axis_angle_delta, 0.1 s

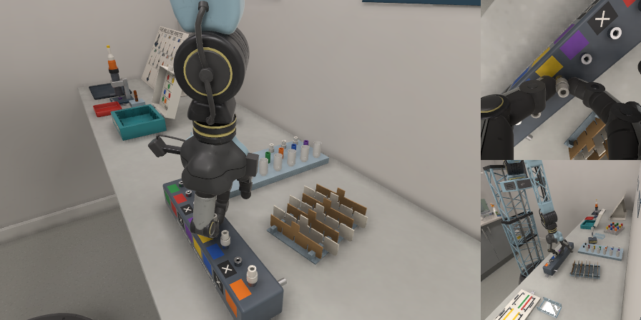R 533 -203 82, -2 12 -99, 67 74 7, 9, tips 0 -16 174, 30 95 176, 0 16 178, -30 95 176. Base. Camera 405 -584 434, 37 78 -50, 90 -44 -2

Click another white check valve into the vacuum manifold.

position: 0.0 0.0 -0.3; rotation: 0.38 -0.89 -0.25 0.1; gripper: 0.0; thumb: 0.0 1.9 -0.8; index: 0.0 0.1 0.0; middle: 0.0 -3.2 -1.6; ring: 0.0 0.0 0.0
base: 0.0 0.0 0.0
